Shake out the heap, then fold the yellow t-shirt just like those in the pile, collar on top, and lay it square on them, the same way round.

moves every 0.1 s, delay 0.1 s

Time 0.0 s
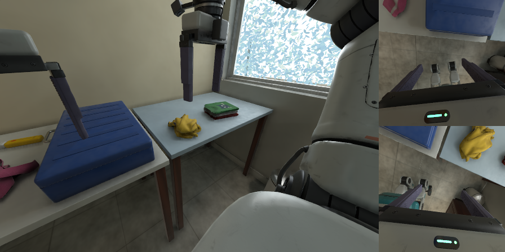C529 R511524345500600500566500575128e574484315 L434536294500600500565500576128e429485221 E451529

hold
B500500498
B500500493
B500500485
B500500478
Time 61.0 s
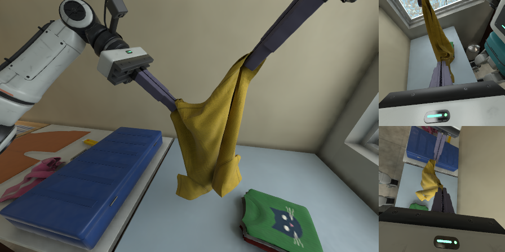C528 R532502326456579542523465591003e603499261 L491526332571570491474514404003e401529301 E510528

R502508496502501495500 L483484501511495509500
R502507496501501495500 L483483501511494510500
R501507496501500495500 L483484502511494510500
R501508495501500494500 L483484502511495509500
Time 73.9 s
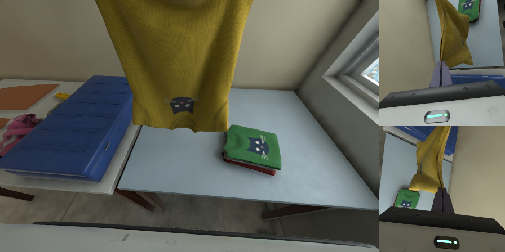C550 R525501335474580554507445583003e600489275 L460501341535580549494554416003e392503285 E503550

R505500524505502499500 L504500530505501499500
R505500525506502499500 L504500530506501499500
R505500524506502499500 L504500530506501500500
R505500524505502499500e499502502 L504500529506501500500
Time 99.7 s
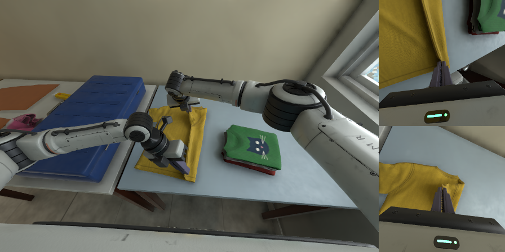C550 R500614377515586549598482502003e552542302 L498621297543590491588456481003e396565288 E503550

R487516503500496497500 L496506501498500494500
R489515502501496498500 L496505501498500495500
R492512501501496498500 L498504501499500496500
R496508501 L499503500500500497500
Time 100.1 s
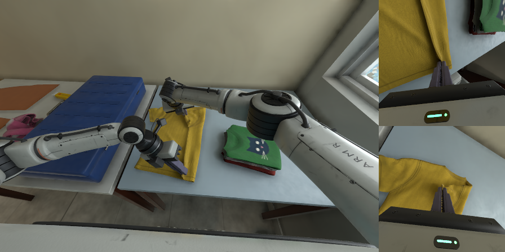C550 R495621378515585550597478508003e543546300 L496624298550586489584449482003e391566283 E503550

R497504501
hold
hold
hold
L499500500
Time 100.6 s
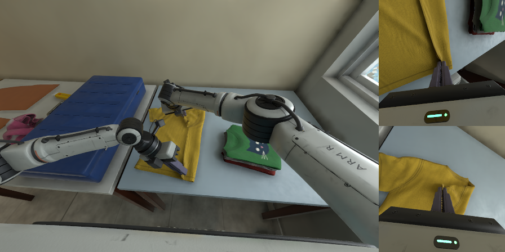C550 R494623378515585550597477509003e541548299 L496624298552585489583447482003e389566281 E503550

L498500501
L497500501
L497500501
L497500500
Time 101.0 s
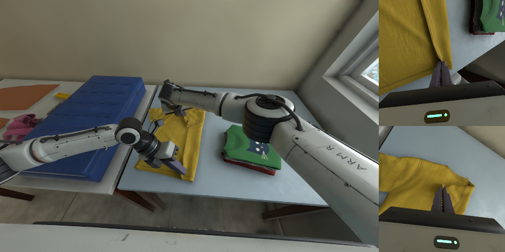C550 R494623378515585550597477509003e541548299 L495624298552585489583447482003e389566281 E503550

L497500500
hold
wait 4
R500500500500500500511 L500500500500500500511
R500499500500499500519 L500499500500500500519
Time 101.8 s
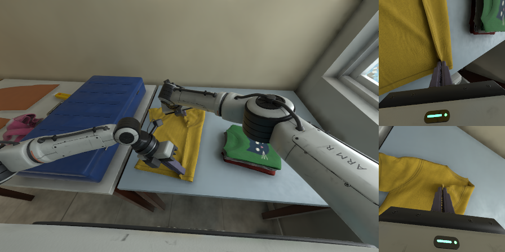C550 R494623378515585550597477509003e541548299 L494624298552585489583447482003e388566281 E503550

R499498500499499501500 L499498500
R497498500499498503521e505495503 L497497501500500500521
R494499499499497506500 L493497502
R491499499498496507500 L491497502
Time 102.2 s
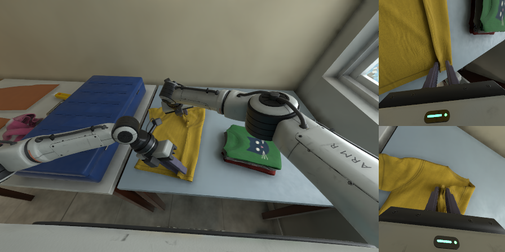C550 R493622378511586550597481511024e542546300 L493623299552585489583447482024e388565280 E503550

R487497499498495508500 L488496502
R484494499498495510506 L486493503500500500506
R486487499497495510500 L487486503
R489480499497494510508 L489480502500500500508
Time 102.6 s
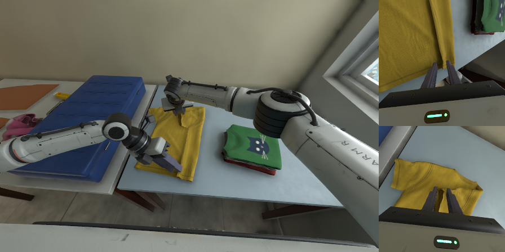C550 R487619378496588547598494519030e548546301 L488620300552585489583447482030e384563278 E503550

R492473500498495509500 L492474502
R495472500499496507500 L495473501e496485502
R497482500499497504500 L497483500
L499495500
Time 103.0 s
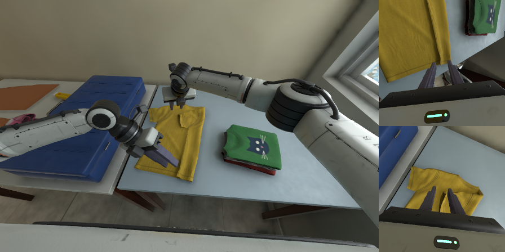C550 R484608377482588544596507526038e555543302 L484610301552585490583447482038e381557277 E503550

hold
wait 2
L500500500
R501500500
R503500500500501500500 B500500502
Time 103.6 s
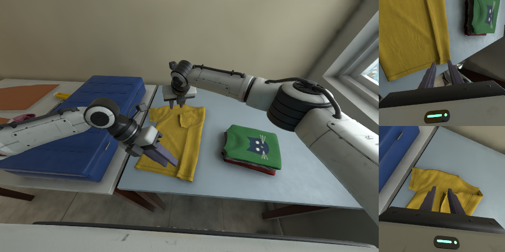C550 R484608378481588544596507526038e555542302 L484609300552585489583447482038e381556277 E503550

R503500500 L499500500 B500500504
R503500500 L498500500 B500500506
R505500501500501500500 L497500499500499500500 B500500509
R508500501 L497500499 B500500511
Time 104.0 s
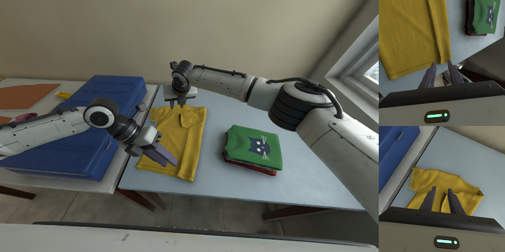C550 R485608377482588544596507525038e556542302 L484609300552585489583447482038e380556277 E503550

R509500500500501500500 L497500499500499500500 B500500513
R511500501500502500500 L497500499 B500500515
R514500501500503500500 L497500500500499500500 B500500517
R516500501500503500500e513497500 L498500500 B500500518
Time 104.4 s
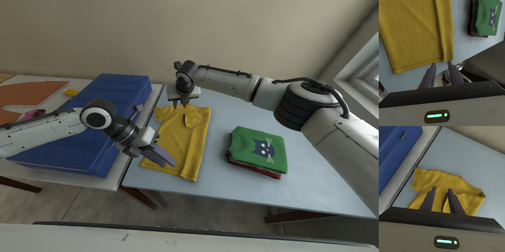C550 R489608378483588544597507523038e560542302 L482609300552585490583447483038e379556275 E503550

R519500501500503500500e515496500 L498500499500499500500 B500500519
R520500501500504500500e518497498 L498500499 B500500521
R522501500500504500500 L498500500 B500500522
R523500500500504500500 L498500500 B500500522
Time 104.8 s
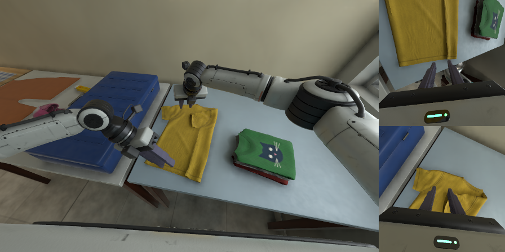C550 R497608378485588545598508518038e566541302 L481609300552585491583447485038e378555274 E503550

R524500500500504500500 B500500523
R525500499499504500500 L500500500500499500500 B500500523
R525501498499505500500 B500500523
R525501498500505500500 B500500523
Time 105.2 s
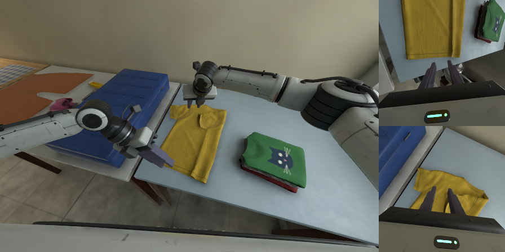C550 R508608378488588546599508512038e575541301 L481609300552585491583447485038e378555274 E503550

R525500498500504500500e520496495 B500500522
R525500498500504500500 B500500521
R525500497500505500500 L501500500500501500500 B500500520
R524500497500505500500 B500500519
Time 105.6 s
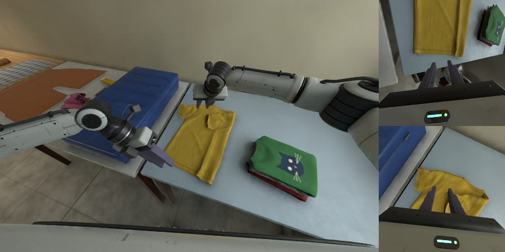C550 R519608377491588547600508505038e584540299 L481609300552585491583447485038e378555274 E503550

R522500497500504500500 L501500500 B500500518
R521500497500503500500 L502500500 B500500516
R520500496499503500500 L502500501500501500500 B500500514
R518500496499503500500 L502500501 B500500512
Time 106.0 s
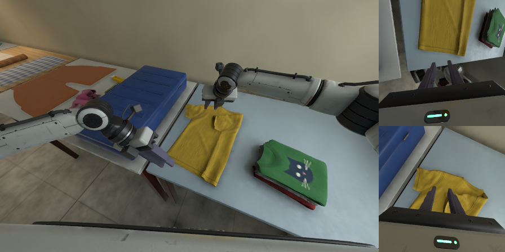C550 R529608375494588548600508499038e591540296 L482609300552585491583447485038e378555274 E503550

R516500497500503500500 L503500501 B500500510
R513500497500503500500 L503500500500501500500 B500500508
R511500498500502500500e505496498 L503500500 B500500505
R509500498500502500500 L503500501500501500500 B500500503
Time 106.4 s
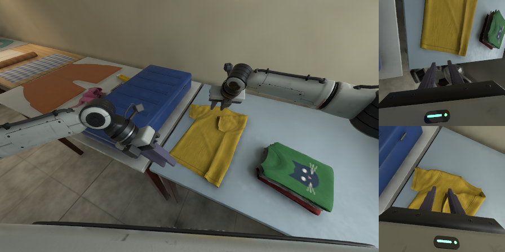C550 R536608374496588547599508494038e596540294 L483609300552585490583447483038e379556276 E503550

R507500498 L503501501500501500500
R505501498 L502501500500501500500
R504500499500501499500 L502500500500501500500
hold
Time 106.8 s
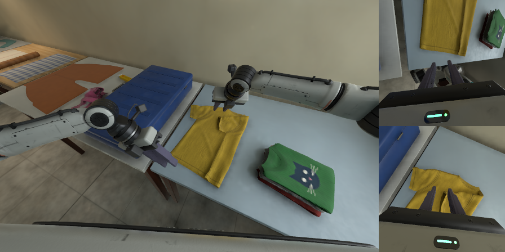C550 R540608373497588548599508492038e598540292 L484610300552585489583447482038e380556277 E503550

R500500500500500500500
hold
hold
R494501503 L500501503501502502500
R488503506500500499500 L499503507502503505500
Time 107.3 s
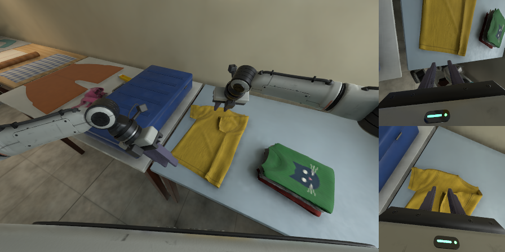C550 R540608373497588548599508491038e598540292 L484610301552585489583447481038e381557277 E503550

R481505509499500498500 L498505511503505508500
R476505511499500498500 L498506514504507510500
R474505513499499498500 L498506515504507511500
R474506513499499497500 L498506515504507510500
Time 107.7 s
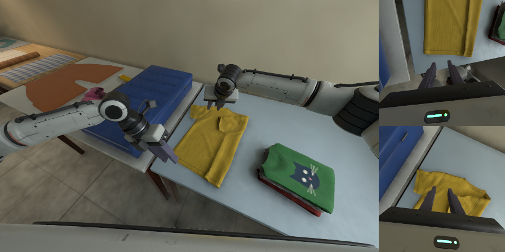C550 R531610377499589546600505492038e589541297 L484612306539591489587459472038e386557284 E503550

R473506512 L498506516505507510500
R473505512500500498500 L497506515504507511500
R474505513500500498500 L497505515504507511500
R474505513499499498500 L498506516505507511500
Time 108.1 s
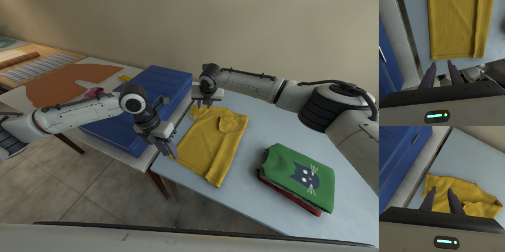C550 R519613383503589545600501492038e573543301 L482615312523597491588475460038e395555292 E503550

R474505513499499498500 L498506516505507511500
R475505513500500498500 L498505515504507510500
R480504510500500498500 L498504512503506508500
R485503507 L499502509503504506500
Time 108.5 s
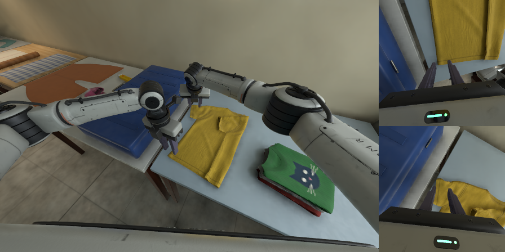C550 R508616389505590543600498493038e553545302 L482617319507600496586492449038e405554298 E503550

R492501505501500499500
R498500502 L500500502
hold
hold
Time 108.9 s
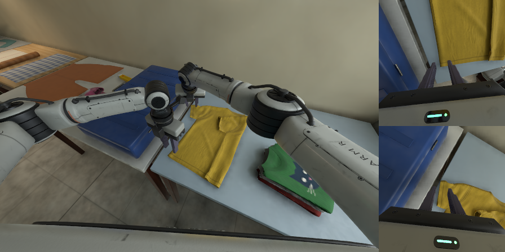C550 R505616390506590544600497493038e544545300 L481617321503600498585497447038e408553300 E503550

hold
hold
R501505500 L501505499
R501511500 L501511499
R501515500 L501515499
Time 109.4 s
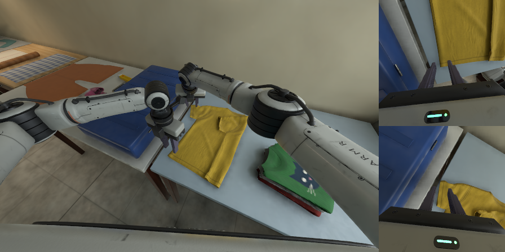C550 R505617390506590544600497493038e544546300 L481618321503600498585497447038e408553300 E503550

R500516500 L501517499
R501515500 L501515499
R500512500 L501511500
R500507500 L501508500
